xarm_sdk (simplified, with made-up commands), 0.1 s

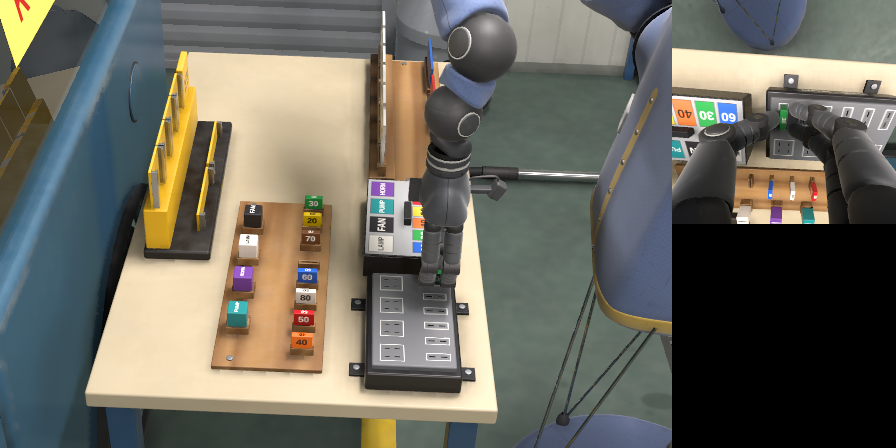R 418 219 71, 1 0 -100, -13 99 0, 11, tips 0 -17 175, 15 16 177, -15 16 177. Camera 387 1488 1067, 11 -80 -59, -99 -16 3
arm.set_servo_cartesian([417.6, 218.6, 70.8, 179.9, 0.4, -172.4])
arm.set_gripper_position(61)
arm.move_thumb(0.0, -17.2, 175.2)
arm.move_index(15.2, 16.3, 177.1)
arm.move_middle(-15.2, 16.2, 177.2)

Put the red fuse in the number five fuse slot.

arm.set_servo_cartesian([420.3, 220.1, 83.1, 179.9, 0.4, -172.4])
arm.set_gripper_position(66)
arm.move_thumb(0.0, -17.0, 175.4)
arm.move_index(15.2, 16.9, 177.1)
arm.move_middle(-15.2, 16.9, 177.1)
